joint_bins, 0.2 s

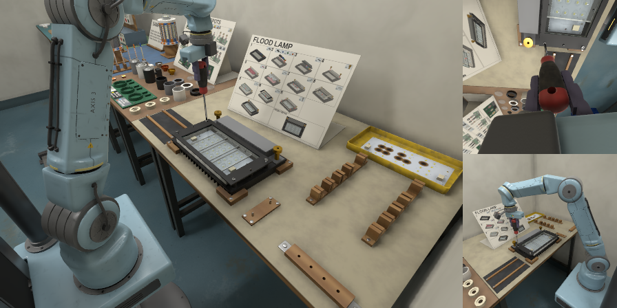R joints -28 20 -7 81 -26 94 65, 521 194 218, 0 -1 -100, -95 -30 0, 31. Torso joints 336. Base. Camera 99 -479 499, 48 63 -61, 78 -63 -3

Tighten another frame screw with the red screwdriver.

124 128 120 128 131 129 169 89 128 128 128 128
